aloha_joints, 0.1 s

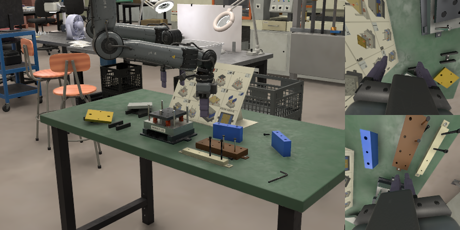R joints -5 3 -9 89 -20 -83 47, 381 -175 138, 0 0 -100, -31 -95 0, 14. L joints -17 2 1 104 -54 -87 -16, 300 200 171, 0 0 -100, -94 -34 0, 80. Torso joints 767. Base. Camera 116 -1790 622, 9 95 -29, 100 -10 -2
[-0.290, 0.043, 0.014, 1.822, -0.941, -1.511, -0.287, 0.85, -0.090, 0.052, -0.165, 1.553, -0.346, -1.450, 0.827, 0.15, 0.767, 0.000, 0.000, 0.000]

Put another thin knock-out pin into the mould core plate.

[-0.290, 0.042, 0.014, 1.821, -0.941, -1.511, -0.287, 0.85, -0.022, 0.056, -0.055, 1.456, -0.388, -1.419, 0.756, 0.15, 0.767, 0.000, 0.000, 0.000]
